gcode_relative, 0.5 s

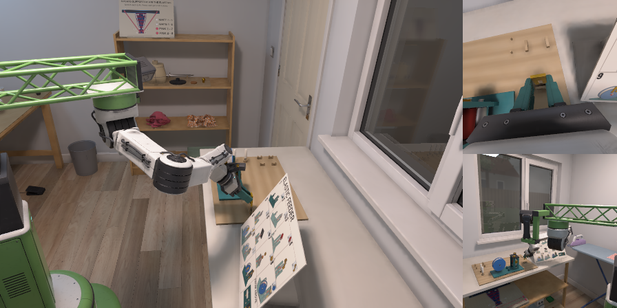R 749 -225 886, 65 -29 -71, -41 -91 0, 27. Base. Camera 109 -1098 1659, 47 74 -47, 85 -52 3

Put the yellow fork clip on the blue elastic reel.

G91 G1 X2.6 Y17.5 Z102.0 A0.0 B0.0 C0.0 S18.8
